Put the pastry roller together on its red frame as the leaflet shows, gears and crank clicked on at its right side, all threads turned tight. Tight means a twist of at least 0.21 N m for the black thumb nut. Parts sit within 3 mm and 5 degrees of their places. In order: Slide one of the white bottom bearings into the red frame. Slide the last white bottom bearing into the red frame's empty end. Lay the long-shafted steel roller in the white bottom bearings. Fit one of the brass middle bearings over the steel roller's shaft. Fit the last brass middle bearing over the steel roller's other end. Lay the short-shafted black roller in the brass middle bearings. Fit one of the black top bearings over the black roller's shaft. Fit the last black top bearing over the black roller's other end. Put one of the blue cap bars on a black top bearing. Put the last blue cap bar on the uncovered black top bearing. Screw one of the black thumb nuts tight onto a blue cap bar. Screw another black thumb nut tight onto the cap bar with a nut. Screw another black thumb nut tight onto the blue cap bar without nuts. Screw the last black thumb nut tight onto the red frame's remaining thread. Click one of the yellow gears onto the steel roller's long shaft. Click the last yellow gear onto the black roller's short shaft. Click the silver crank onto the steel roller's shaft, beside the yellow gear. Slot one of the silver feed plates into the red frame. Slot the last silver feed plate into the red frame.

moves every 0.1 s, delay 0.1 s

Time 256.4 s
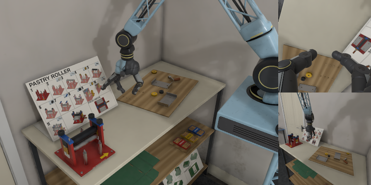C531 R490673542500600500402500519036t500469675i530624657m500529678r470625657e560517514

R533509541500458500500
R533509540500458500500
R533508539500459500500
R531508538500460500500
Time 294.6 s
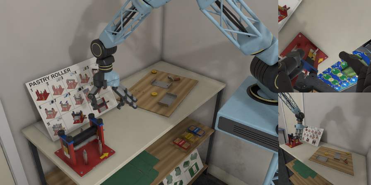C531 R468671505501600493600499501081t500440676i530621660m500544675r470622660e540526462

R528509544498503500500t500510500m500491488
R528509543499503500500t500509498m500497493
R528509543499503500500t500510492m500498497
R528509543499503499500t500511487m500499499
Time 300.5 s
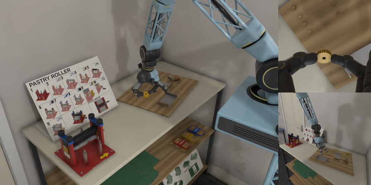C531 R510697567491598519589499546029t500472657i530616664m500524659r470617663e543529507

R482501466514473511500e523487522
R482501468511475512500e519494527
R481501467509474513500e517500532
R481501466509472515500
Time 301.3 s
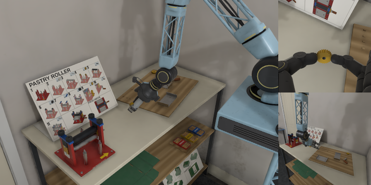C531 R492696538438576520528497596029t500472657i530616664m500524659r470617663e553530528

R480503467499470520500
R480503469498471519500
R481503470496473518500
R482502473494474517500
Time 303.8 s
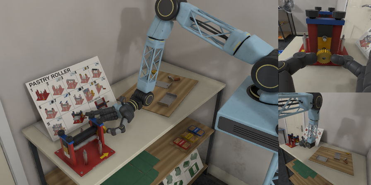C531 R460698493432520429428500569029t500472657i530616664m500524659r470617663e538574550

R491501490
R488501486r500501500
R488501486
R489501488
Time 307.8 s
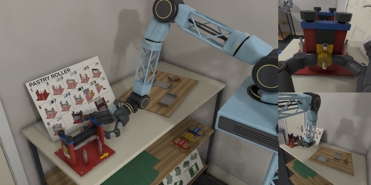C531 R454698487432520429428500569027t500474652i530601673m500524657r470601673e535576547

R506500507
R508500509t500518494i500498501m500469483r500498501
R508501510t500519491i500498501m500468481
R506501508
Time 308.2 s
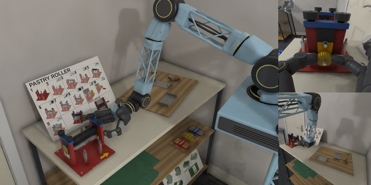C531 R457698489432520429428500569027t500474656i530600674m500524659r470600674e536575548

Rt500520490i500498501m500467480r500498501
hold
Rt500521489i500497501m500466479r500497501
hold
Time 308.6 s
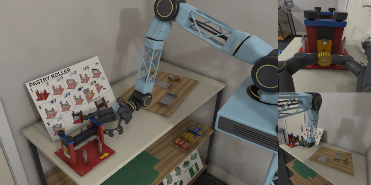C531 R458698491432520429428500569027t500474656i530598675m500524659r470598675e537574549

hold
R496501494t500522489i500499501r500499501
R492501490
R490500488
R491500490
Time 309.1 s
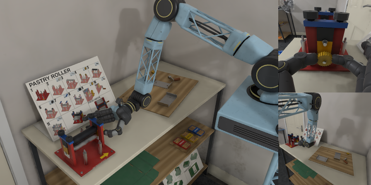C531 R456698489432520429428500569027t500474656i530596676m500524659r470596676e536575548

R492500491
R490500490
Rt500520493i500499500m500465479r500499500
R491500491
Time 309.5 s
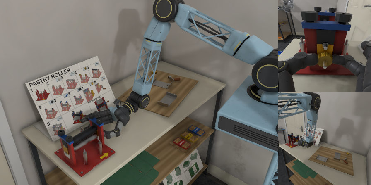C531 R455698487432520429428500569026t500475653i530595676m500524658r470595676e535575547

hold
hold
R496500496
R500500501t500515496m500472486
R501501501t500505498m500489496
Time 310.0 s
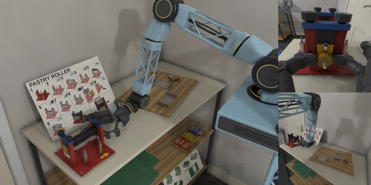C531 R455698487432520429428500569026t500475654i530594676m500524659r470594676e535575547

R500501500t500500499m500499500
Rt500500498
R500501500t500500499m500499499
Rt500500499m500499499
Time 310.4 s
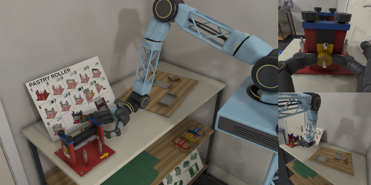C531 R455698488432520429428500569030t500473654i530594676m500526660r470594676e535575547

Rt500497501i500502499m500502500r500502499
Rt500493503i500511494m500506500r500511494
Rt500491504i500520489m500507500r500517491
Rt500494502i500520488m500505500r500522487
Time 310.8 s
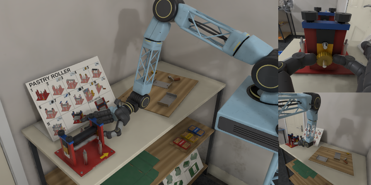C531 R455698488432520429428500569035t500470655i530597675m500528660r470597675e535575547

R500501499t500498501i500514491m500502500r500517489
Ri500511492r500512491
R501501501i500509493r500507494
R505501506t500500502m500498500r500505496
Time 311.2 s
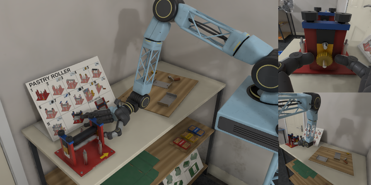C531 R455698488432520429428500569045t500465657i530618662m500533660r470619661e535575547

R509501510t500500501m500500501
R510501512
R508502510i500501499
R504502506
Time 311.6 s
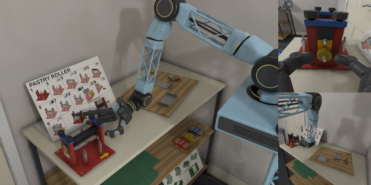C531 R458698491432520429428500569045t500465658i530624658m500533660r470625657e537574549

hold
hold
Rm500498500
Rt500503500m500494500
Rt500507500m500491500
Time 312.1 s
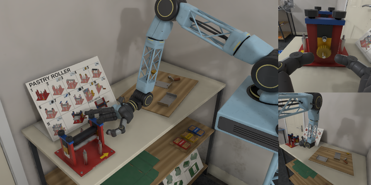C531 R459698493432520429428500569045t500465658i530625657m500533660r470625657e537574550

Rt500510500m500489500
Rt500512500m500489500
Rt500510500m500494500
Rt500501499m500499499
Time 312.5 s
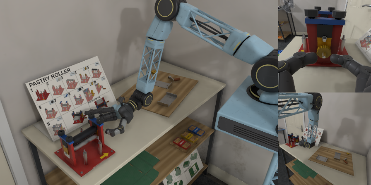C531 R459699493432520429428500569025t500473658i530625657m500521661r470625657e537574550

Rt500502497i500497503m500490495r500498502
Rt500498500i500501500m500498500r500500499
Rt500502500
Ri500501499m500501501r500501499
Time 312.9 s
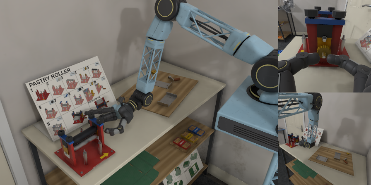C531 R459699493432520429428500569013t500477657i530624658m500514658r470624658e537574550

Rt500509496i500498502m500488494r500501499
R500501499t500502500i500501499m500501500r500504496
R496501495t500502500i500501499m500500501
R492501491t500499502m500507504
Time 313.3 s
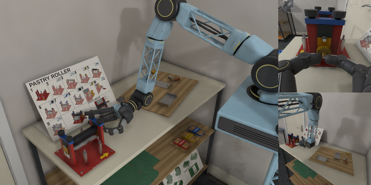C531 R459699492432520429428500569005t500482656i530623659m500510657r470620661e537574550

R490501489t500500501i500502498m500504502
R490501488
R488500486
R486501484t500499503m500503502
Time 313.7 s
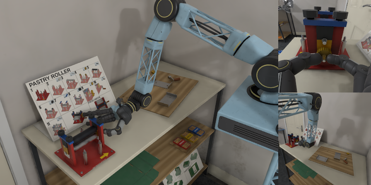C531 R457699490432520429428500569009t500482656i530623659m500515658r470620661e536575548

R486501484t500498503i500502498m500502502
Rt500502502i500499500m500495500r500502498
R487500484t500507500i500497503m500487496r500499500
Rt500513496i500495504m500478490r500497503
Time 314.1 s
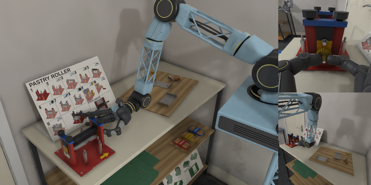C531 R457699490432520429428500569010t500481653i530621660m500515656r470620661e536575548

R488500485t500514496i500494505m500479489r500495504
R491500489t500510499i500492506m500484493r500493505
R496500495t500507501i500492506m500488497r500493505
R501500501t500505501i500493505m500489497
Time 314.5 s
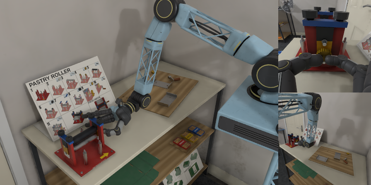C531 R456699489432520429428500569003t500485652i530614666m500511654r470613667e536575548

R504500504t500503501m500493498r500497502
R504501504t500501499i500500499m500497498r500499500
R504501504t500500498i500503498m500500498r500502499
Rt500499498i500504497m500501498
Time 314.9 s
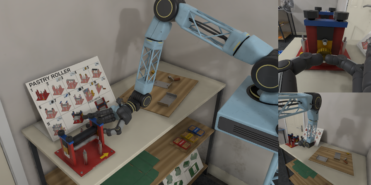C531 R457698490432520429428500569003t500485655i530607671m500511657r470607671e536575549

R501501502
Rt500499499m500501499
R500501500t500498500m500502500
Rt500494501i500505496m500506501r500502499
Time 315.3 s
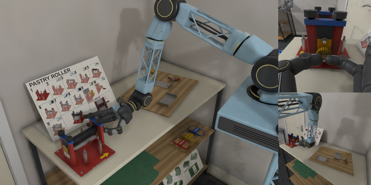C531 R458698491432520429428500569005t500483653i530608670m500512655r470610669e537575549

R500501499t500487504m500511503r500508494
R500501499t500486504i500513490m500514503
Rt500487503i500512491m500514503r500505496
Rm500510502r500505495
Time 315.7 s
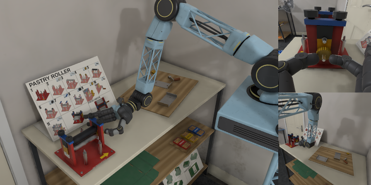C531 R458698491432520429428500569025t500474656i530609670m500522658r470616665e537575549

Rr500506495
R498501497t500498501i500505496r500507494
R494501494t500497502i500509492m500500501
R494501494t500500501m500496501
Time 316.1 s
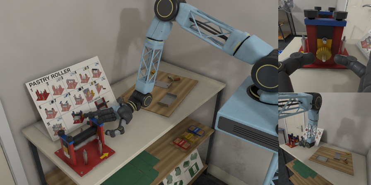C531 R458698491432520429428500569043t500466657i530616664m500532660r470623658e537575549

Rt500502500m500495500
R500500499m500495500
Rt500503500m500495500r500502498
Rt500506500m500495500
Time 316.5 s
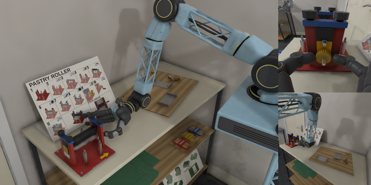C531 R456698489432520429428500569038t500466658i530621661m500527660r470623659e536575548

Rm500495500
Rt500505500m500500499
Rt500502498i500503497m500494497r500502498
Rt500509495i500500499m500483491r500499501
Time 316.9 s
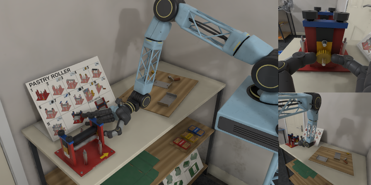C531 R456698489432520429428500569031t500470659i530621661m500525661r470622659e536575548

Rt500515492i500497503m500473485r500495504
R502501502t500516492i500494504m500473485r500492506
R505501505t500517492i500494504m500472485r500491507
R506501506i500493505r500492506
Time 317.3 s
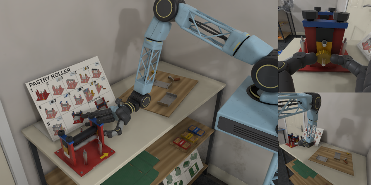C531 R456698489432520429428500569027t500471657i530616665m500522659r470617664e536575548

Ri500492505r500492505
Rt500519490i500492505m500471483
Ri500493504r500495503
Rt500518490i500494503m500472483r500494503
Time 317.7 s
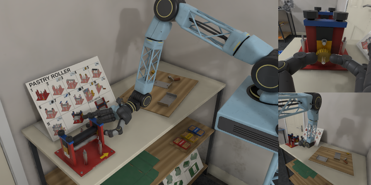C531 R457698490432520429428500569026t500472658i530606671m500521661r470607670e537575549

R501502501t500509496i500499501m500485493r500498501
R500502499t500499500i500504498m500499500r500502499
R499501499m500501500
Rt500499500
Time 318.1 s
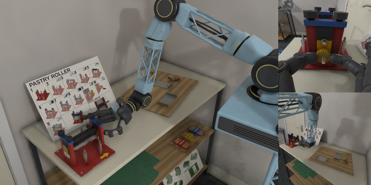C531 R457698490432520429428500569026t500472659i530604672m500521661r470604672e537575549

Rt500499500i500501499m500501500
Rt500498500m500502500
Rt500496500m500503500
R501501501t500495500m500504500
R508500508t500497500m500502500
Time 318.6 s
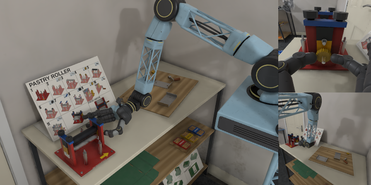C531 R457698490432520429428500569031t500470658i530606671m500524661r470607671e536575549

R516498518t500500499i500509494m500502499r500509494
R523496531502498498500t500498500i500513491m500504499r500512491
R528496541505495496500t500497500i500514490m500506499r500511491
R532494549509491493500t500498500i500510492r500510492
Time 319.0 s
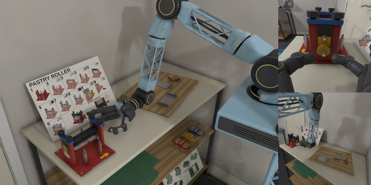C531 R463697497433522429427500569037t500467658i530614666m500527660r470613666e540572551

R534493556512488491500r500508494
R534492559514487490500i500502498
R534493560515487490500i500504497
R534493560515487491500r500501499
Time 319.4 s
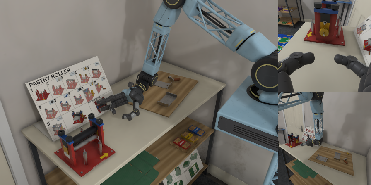C531 R478695519447540425418499558044t500465658i530621660m500532660r470624658e546559550

R534493560516486492500i500503497
R534494560517486492500r500502498
R534493559517486493500
R533494560517487493500e504487493
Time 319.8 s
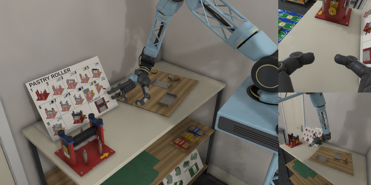C531 R493692544466561428409499542044t500465658i530625657m500532660r470623659e548550545

R531495561517487494500e504490495
R528498563518486495500r500503497e501494495
R525500563518486496500e499498496
R521502564518486497500e498501498
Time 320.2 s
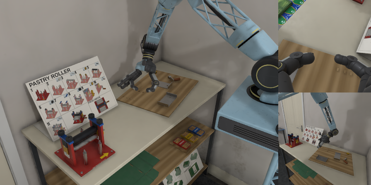C531 R507690569484579441403498524044t500465658i530625657m500532660r470623659e550547544

R519504566519487498500e497504500
R515507567519487499500e495507502
R512508567519487499500e488513498
R511509567519487500500e487515498
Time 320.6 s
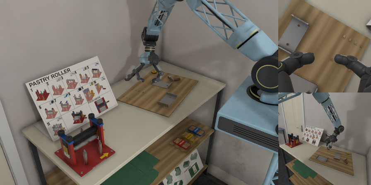C531 R515691596496592460400497505044t500465658i530625657m500532660r470622659e549549545

R510510566519487501500e486517498
R511509567519487503500e492515504
R510510567518487503500e501513511
R511510568518487504500e507511516
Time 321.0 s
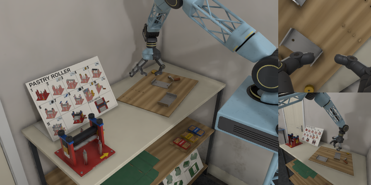C531 R520694624499599484401497486044t500465658i530625657m500532660r470622659e544557547

R511510566518487505500e504513514
R511509560517489505500
R508508551514490505500
R507506537511493504500
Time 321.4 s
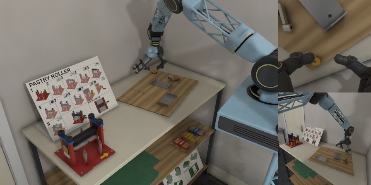C531 R525698651495600506405497468044t500465658i530625657m500532660r470622659e547563554

R504504524507495503500
R500502510504498502500
hold
hold
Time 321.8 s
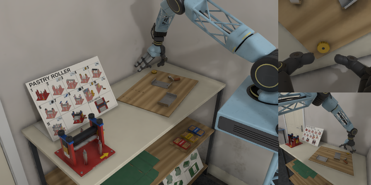C531 R527699663490598515408497461044t500465658i530625657m500532660r470622659e551566559

hold
R500507500501500500500
R500514501
R500519501501499499500
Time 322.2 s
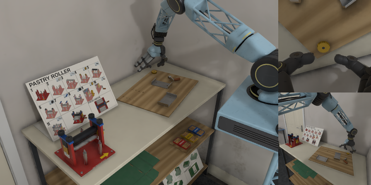C531 R527700663490598516408497461044t500465658i530625657m500532660r470622659e551566559

R500520501
R500518500501500500500
R500514500t500503500m500498500r500502498
R500509500t500507500m500495500
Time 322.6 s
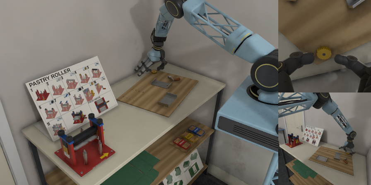C531 R527708663491598517408498460044t500465658i530625657m500532660r470622659e549571560

Rt500506500
R500502500t500505500m500495500r500503497
Rt500503500m500495500
R500502500m500495500
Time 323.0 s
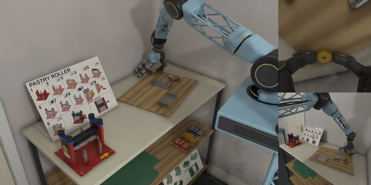C531 R527710663490598518408498461033t500471658i530625657m500527660r470621660e549572561

R500502500t500498500m500499500
R500503499t500504497i500496503m500490495r500502498e503498502
Rt500511494i500493506m500480489r500498501
R500502500t500516492i500493506m500474485r500495504
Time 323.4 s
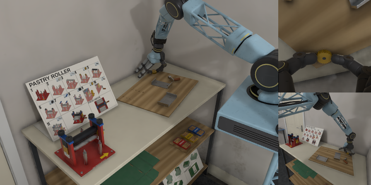C531 R527710663490598518408498460029t500472657i530622659m500524659r470620661e550572561

R500499500i500492506m500476487r500494505
R500491500t500517492i500492506m500474486r500495504
R500483500i500492506r500496503
R500479500t500518491i500492505
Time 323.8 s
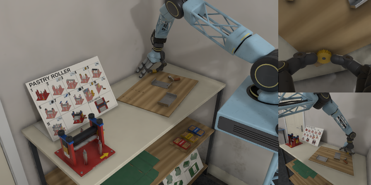C531 R527708664490598518408498460028t500472658i530613666m500523659r470611668e550571561

R500483500i500492505m500474486r500498501
R500490500i500492505r500498501
Ri500492505
R500501500i500493504m500473485r500496502
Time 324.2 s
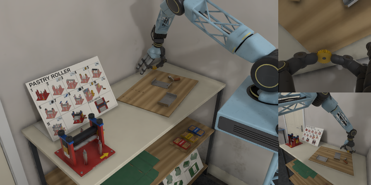C531 R527701663490598518408498460027t500473658i530604672m500523660r470608670e550566559

hold
R500501499r500495503
R498499491498502499500i500498501r500495503
R494497481495504498500
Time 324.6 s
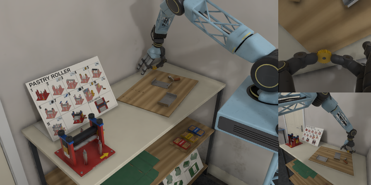C531 R527702663490598517408498461027t500473658i530598675m500523660r470603673e550566559

R489495466491506497500e487493482
R486493454488509496500e485492479
R483491446486511495500e483491475
R481490440484512495500e484492476
